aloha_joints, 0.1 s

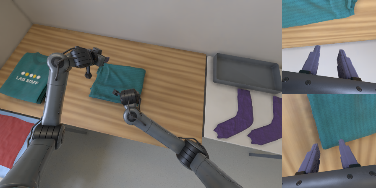R joints 22 -3 -59 86 47 -97 113, 451 50 77, 23 -4 -97, 96 -17 23, 44. L joints 31 20 -10 88 -62 -61 47, 661 228 209, 62 -13 -78, 41 89 17, 40. Torso joints 499. Base. Head 2 69. Camera 216 2 806, 36 1 -93, 3 -100 0
[0.546, 0.350, -0.174, 1.537, -1.083, -1.056, 0.819, 0.43, 0.392, -0.053, -1.034, 1.493, 0.812, -1.694, 1.965, 0.47, 0.499, 0.000, 0.000, 0.000, 0.034, 1.200]

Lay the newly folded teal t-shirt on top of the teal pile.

[0.545, 0.350, -0.174, 1.538, -1.083, -1.056, 0.819, 0.43, 0.353, -0.087, -0.968, 1.440, 0.795, -1.655, 1.929, 0.47, 0.499, 0.000, 0.000, 0.000, 0.034, 1.200]
